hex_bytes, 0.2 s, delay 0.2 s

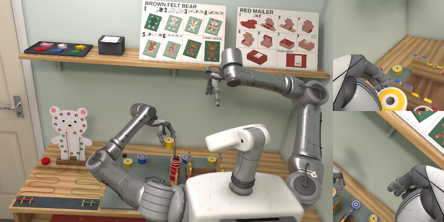R 238 496 1126, 0 100 0, -11 0 99, 104, tips 9 -10 133, 25 112 135, 7 113 135, -11 113 131. L 67 809 1233, 36 88 -31, -64 -1 -77, 48, tips 13 -18 134, 25 -82 135, 7 -83 136, -11 -47 60. Base. Camera 1058, 3 46 89, 100 -7 0

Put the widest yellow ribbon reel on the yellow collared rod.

7F48038028008008000008008008008008008008008008008008008007E56E981C800800800AE58008007F4800800800800800800800800800800800800
